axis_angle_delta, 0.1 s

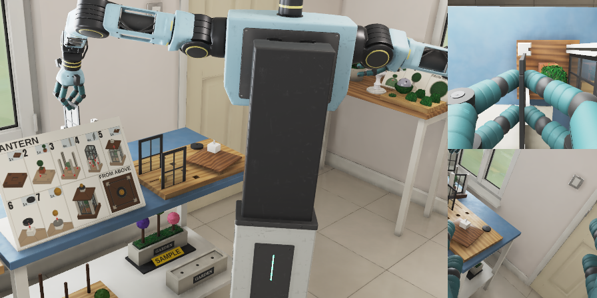R 490 -313 447, 30 95 -12, 88 -22 43, 112, tips 19 -66 131, 19 66 131, -19 66 131, -19 -66 131. L 315 677 276, 14 17 -98, 70 -71 -2, 0, tips 19 7 131, 19 -7 131, -19 -7 131, -19 7 130. Base. Camera -1341 139 879, 91 1 -41, 3 -100 5

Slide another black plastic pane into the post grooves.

right position: 0.0 0.0 0.0; rotation: 0.98 0.19 0.11 0.1
left position: 0.1 -0.1 -4.4; rotation: 0.95 0.32 0.00 0.7; thumb: 0.0 -1.5 -0.8; index: 0.0 2.6 -1.6; middle: 0.0 2.4 -1.4; ring: 0.0 -2.1 -1.2
base: 0.0 0.0 0.0
